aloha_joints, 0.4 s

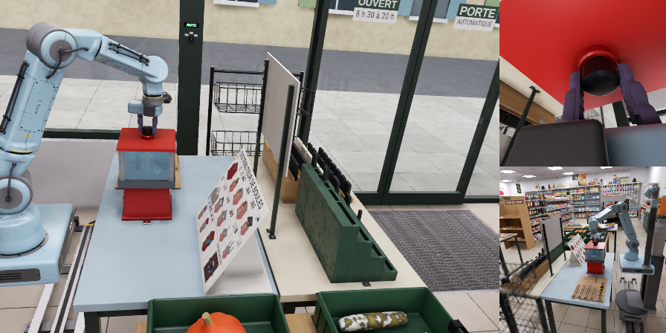R joints -13 16 21 100 -28 77 125, 449 228 1104, 0 0 -100, -94 35 0, 35. Torso joints 504. Base. Camera 422 -1161 1625, 23 88 -42, 97 -22 9
[-0.235, 0.273, 0.369, 1.746, -0.491, 1.350, 2.180, 0.49, 0.504, 0.000, 0.000, 0.000]

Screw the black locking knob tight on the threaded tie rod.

[-0.218, 0.284, 0.393, 1.733, -0.505, 1.356, 2.007, 0.70, 0.504, 0.000, 0.000, 0.000]
